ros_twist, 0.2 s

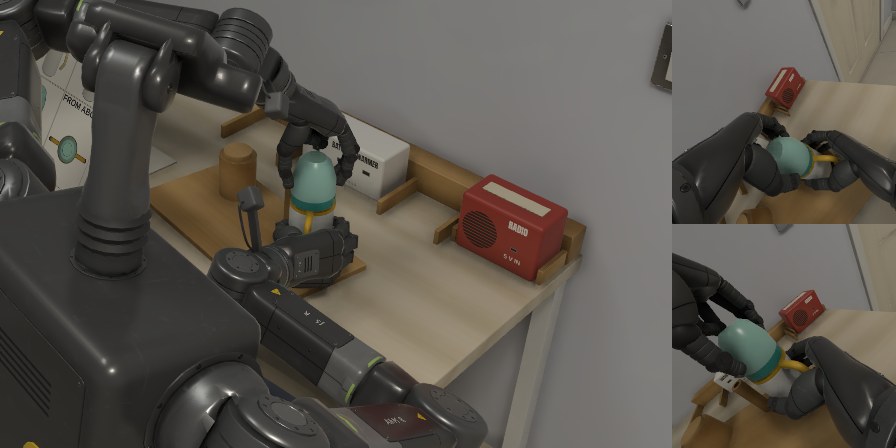R 479 207 75, 57 76 -31, 80 -60 1, 50, tips 15 14 124, 21 78 126, 4 80 126, -12 80 122, -27 75 109. L 478 206 156, 2 2 -100, -94 35 -1, 52, tips 15 -13 124, 24 -80 125, 6 -79 124, -10 -43 55, -22 -42 51. Base. Camera -353 -722 957, 56 59 -57, 76 -65 7

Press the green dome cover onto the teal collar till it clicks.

right_twist: {linear: {x: 0.000, y: 0.000, z: 0.000}, angular: {x: 0.00, y: 0.00, z: 0.00}}
right_gripper: {position: 0.035}
right_thumb: {thumb_x: 0.000, thumb_y: 0.000, thumb_z: 0.000}
right_index: {index_x: 0.000, index_y: 0.000, index_z: 0.000}
right_middle: {middle_x: 0.000, middle_y: 0.000, middle_z: 0.000}
right_ring: {ring_x: 0.000, ring_y: 0.000, ring_z: 0.000}
right_little: {little_x: 0.000, little_y: 0.000, little_z: 0.000}
left_twist: {linear: {x: -0.003, y: 0.003, z: -0.003}, angular: {x: 0.00, y: 0.00, z: 0.00}}
left_gripper: {position: 0.037}
left_thumb: {thumb_x: 0.000, thumb_y: 0.000, thumb_z: 0.000}
left_index: {index_x: 0.000, index_y: 0.000, index_z: 0.000}
left_middle: {middle_x: 0.000, middle_y: 0.000, middle_z: 0.000}
left_ring: {ring_x: 0.000, ring_y: 0.000, ring_z: 0.000}
left_little: {little_x: 0.000, little_y: 0.000, little_z: 0.000}
cmd_vel: {linear: {x: 0.000, y: 0.000}, angular: {z: 0.00}}
